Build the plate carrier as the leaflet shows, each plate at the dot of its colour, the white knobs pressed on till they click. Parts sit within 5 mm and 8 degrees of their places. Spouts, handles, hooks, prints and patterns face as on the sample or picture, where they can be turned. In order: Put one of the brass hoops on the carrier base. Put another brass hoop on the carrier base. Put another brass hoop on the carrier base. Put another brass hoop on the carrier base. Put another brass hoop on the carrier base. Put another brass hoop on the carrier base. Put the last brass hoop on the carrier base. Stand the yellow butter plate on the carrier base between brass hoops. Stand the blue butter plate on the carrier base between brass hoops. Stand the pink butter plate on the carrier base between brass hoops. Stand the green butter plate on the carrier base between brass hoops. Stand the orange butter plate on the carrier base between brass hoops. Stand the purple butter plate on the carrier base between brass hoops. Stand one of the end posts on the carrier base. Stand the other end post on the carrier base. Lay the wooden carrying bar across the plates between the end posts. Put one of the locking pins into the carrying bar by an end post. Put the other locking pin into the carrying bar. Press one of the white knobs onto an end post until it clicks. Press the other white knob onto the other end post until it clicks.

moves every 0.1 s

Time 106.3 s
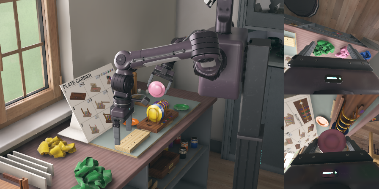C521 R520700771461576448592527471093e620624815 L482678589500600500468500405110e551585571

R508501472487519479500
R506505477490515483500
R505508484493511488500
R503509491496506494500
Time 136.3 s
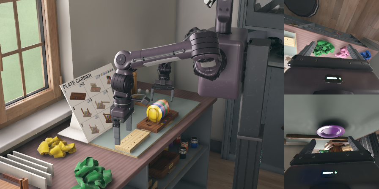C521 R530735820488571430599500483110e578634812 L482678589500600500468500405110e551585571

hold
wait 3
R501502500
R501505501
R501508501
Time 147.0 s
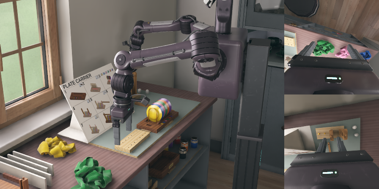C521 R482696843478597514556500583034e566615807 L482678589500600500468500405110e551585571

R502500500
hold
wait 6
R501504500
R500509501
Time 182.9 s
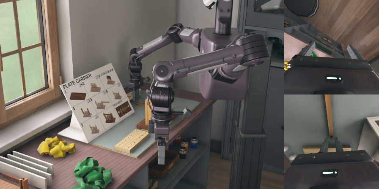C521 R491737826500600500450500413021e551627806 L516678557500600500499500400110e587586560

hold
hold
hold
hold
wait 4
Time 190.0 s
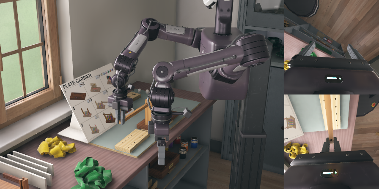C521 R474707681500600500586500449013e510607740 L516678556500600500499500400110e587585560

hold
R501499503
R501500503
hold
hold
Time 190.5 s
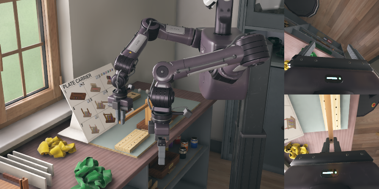C521 R474707681500600500586500449013e510607740 L516678556500600500499500400110e587585560

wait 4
R502498502
R502498503
R502498504
R503498505
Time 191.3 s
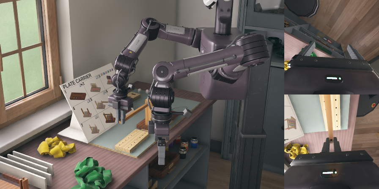C521 R475707682500600500586500449013e510607741 L516678556500600500499500400110e587585560

R504499505
R504499505
R504499505
R504499506
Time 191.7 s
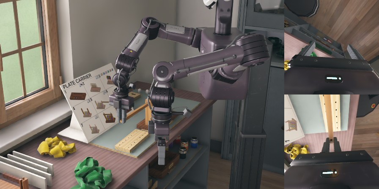C521 R476707684500600500586500449013e510607743 L516678556500600500499500400110e587585560

R503499506
R503499505
R503499504
hold
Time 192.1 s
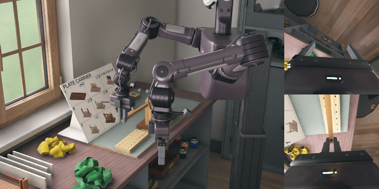C521 R477707685500600500586500449013e510606745 L516678556500600500499500400110e587585560

hold
hold
R505499507
R509499514
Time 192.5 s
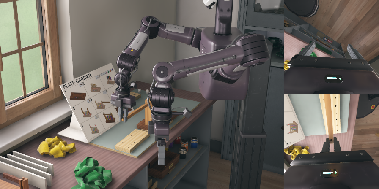C521 R478707687500600500586500449013e510606746 L516678556500600500499500400110e587585560

R512499521501500499500
R515500526
R517500528e506495523
R517499528e507494523
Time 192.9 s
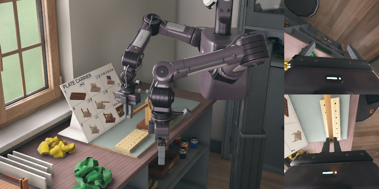C521 R484707698500600500586500449013e513605757 L516678556500600500499500400110e587585560

R517499527e508496524
R516499527e509497525
R516499528e510498524
R516499528e511498524
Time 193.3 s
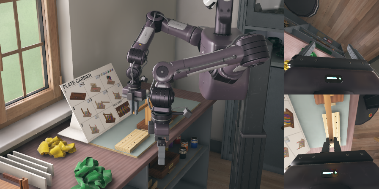C521 R491707710500600500586500449013e517603769 L516678556500600500499500400110e587585560

R517499528e511498521
R517499528e513497523
R516499528e514499523
R516499526e514500521
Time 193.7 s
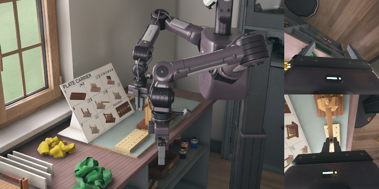C521 R498707721500600500586500449013e524603780 L516678556500600500499500400110e587585560

R514499522502500499500e511498515
R510498516
R505498509
hold
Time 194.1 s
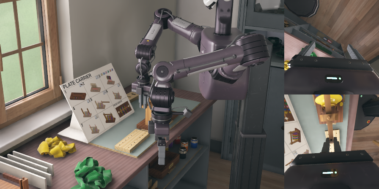C521 R502707727500600500586500449013e529603786 L516678556500600500499500400110e587585560

hold
hold
hold
R502498503
R503498504500500500500
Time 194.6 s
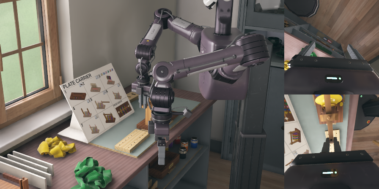C521 R502707727500600500586500449013e529603786 L516678556500600500499500400110e587585560

R504498506
R504498506500499500500
R504499506
R504499506
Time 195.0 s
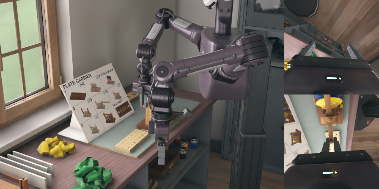C521 R503707729500600500587500450013e531603789 L516678556500600500499500400110e587585560

R504499506
R504499506
R504499506
R505498506
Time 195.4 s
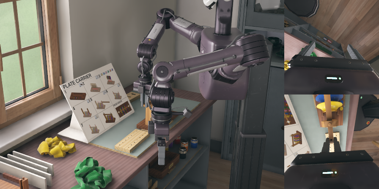C521 R504707731500600500587500450013e533603790 L516678556500600500499500400110e587585560

R505498506
R504498507
R505499508
R505499508
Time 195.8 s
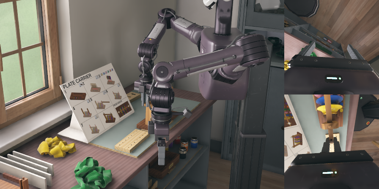C521 R505707732500600499587500450013e535604792 L516678556500600500499500400110e587585560

R505499508
R501499501
hold
hold
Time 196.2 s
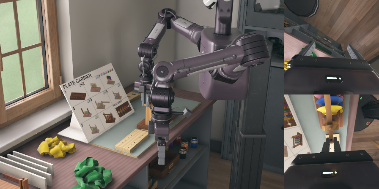C521 R505707733500600499587500450013e534604792 L516678556500600500499500400110e587585560

hold
hold
hold
L505501509503508502500
L509504517507516503500
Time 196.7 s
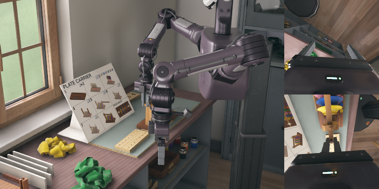C521 R505707732500600499586500450013e534604792 L516678558499600502494502400110e588586560

L513506524510523505500
L516508530512529508500
L517509534513532510500
L518509535513533512500
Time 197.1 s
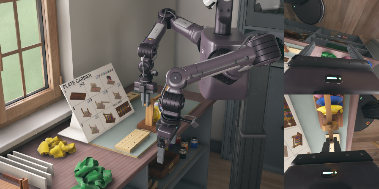C521 R505707732500600499587500450013e534604792 L522682570493597521453516413110e598586562

L517509535512533514500
L517509534512532516500
L517508533511530517500
L516507531510528517500
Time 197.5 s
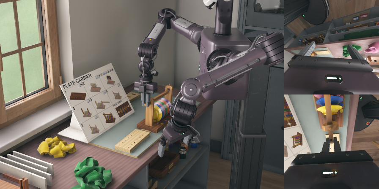C521 R505707732500600499587500450013e534604792 L529687584488589544414513450110e606585564

L514506526508523515500
L511505520506517512500
L506502511503509507500
hold
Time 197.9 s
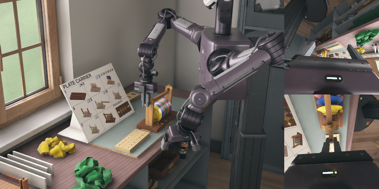C521 R505707732500600499587500450013e534604792 L533689593485582555403500475110e608585565

hold
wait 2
L502499501
L503498501
hold
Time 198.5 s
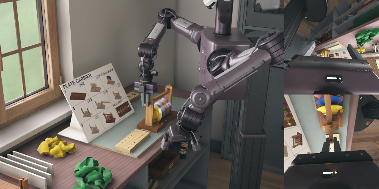C521 R505707732500600499587500450013e534604792 L534689593485582555403500475110e608585566

hold
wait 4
R501498500
R500498498
R499499497
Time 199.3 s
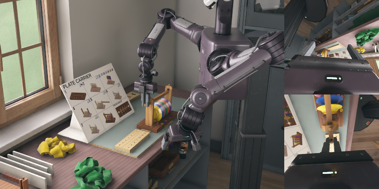C521 R505707732500600500587500450013e534604791 L534689593485582555403500475110e608585566

R499499497501501499500
R499500497502500499500 L501500501
R500500498502500499500
R501501499502500499500
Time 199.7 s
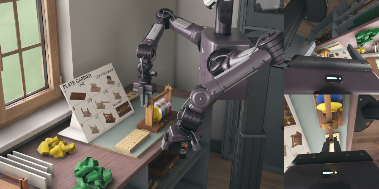C521 R504707730501600502586500449013e531603789 L534689593485582555403500475110e608585565

R501501499502500498500
hold
hold
hold
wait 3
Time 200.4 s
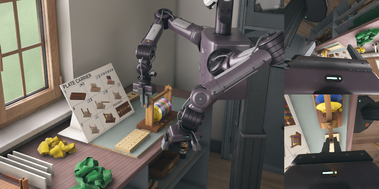C521 R504707730503600504586499450013e529603787 L534689593485582555403500475110e608585565

R501499501
R502499502500500501500
hold
R502499502
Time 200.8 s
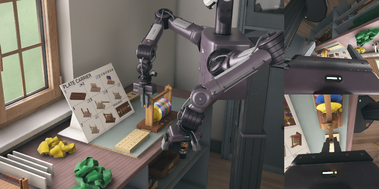C521 R504707730502600503586500450013e530603787 L534689593485582555403500475110e608585565

R502499504500499500500
R503500505
R504500506
R504499506
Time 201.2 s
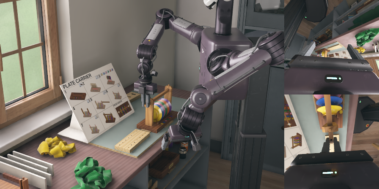C521 R505707732502600503587500450013e531604789 L534689593485582555403500475110e608585565

R503499505
R503500505
hold
R502500502499500501500
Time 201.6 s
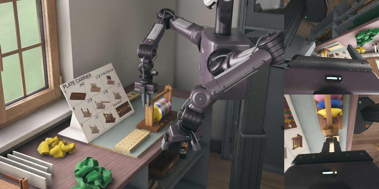C521 R506707733502600503587500450013e532604790 L534689593485582555403500475110e608585565

hold
hold
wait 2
R500500499
hold
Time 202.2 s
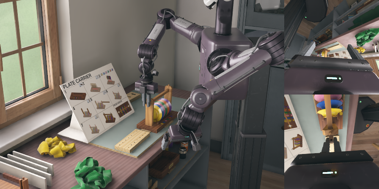C521 R506707733502600503587500450013e533604790 L534689593485582555403500475110e608585565

hold
hold
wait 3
R502500502
R503500504
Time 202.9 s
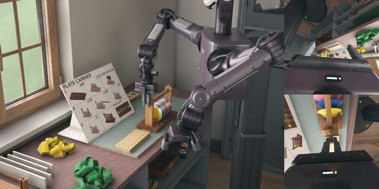C521 R506707734502600503587500450013e533604791 L534689593485582555403500475110e608585565

R503499505
R503499506499501500500
R503500506
R503500504
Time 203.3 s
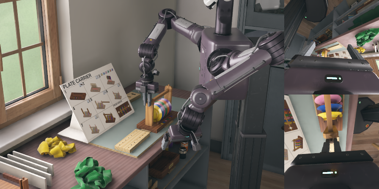C521 R507707736502600503586500450013e535604793 L534689593485582555403500475110e608585565

R502499502
hold
R501500501
hold
R501500501500500500513
hold
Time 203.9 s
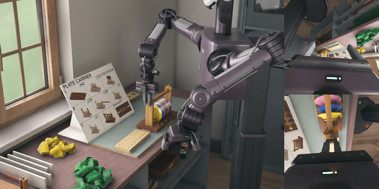C521 R507707736502600503586500450013e535604793 L534689593485582555403500475110e608585565

hold
hold
hold
hold
R501498500
